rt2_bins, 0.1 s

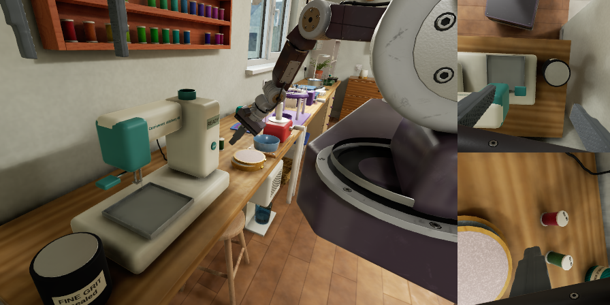R 612 -295 79, 56 11 -82, 81 16 57, 0. L 464 270 428, 0 0 -100, 0 100 0, 110. Camera 71 423 444, 56 -72 -42, -78 -63 4

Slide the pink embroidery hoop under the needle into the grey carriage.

0 128 128 123 128 128 128 255 128 128 128 128 128 128 0
